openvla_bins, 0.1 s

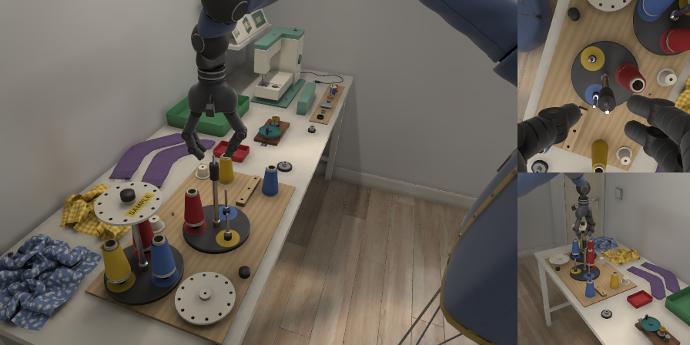R -108 -57 884, -4 81 58, -100 -5 1, 47, tips 0 -36 176, 15 34 178, -15 34 178. Base. Camera 1503, 4 -81 -58

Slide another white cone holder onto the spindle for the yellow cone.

128 128 128 128 128 128 80 128 128 128 128 128 128 128 128 128 128 128 128
